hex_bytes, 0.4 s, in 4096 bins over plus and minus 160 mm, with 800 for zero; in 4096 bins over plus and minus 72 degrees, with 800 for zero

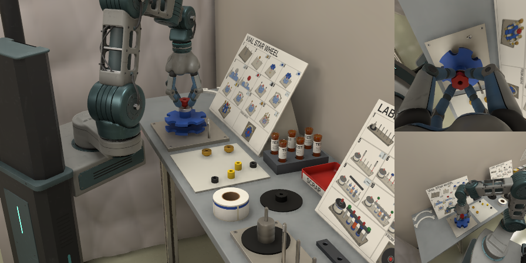R -60 568 1560, 0 100 0, 74 0 -67, 35, tips 0 -27 156, 27 0 157, 0 27 157, -27 0 157. Base. Camera 687, -1 40 92, 100 4 0

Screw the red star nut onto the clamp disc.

8007FF802803801D7CDF0800800800800800800800800800800800800800800800
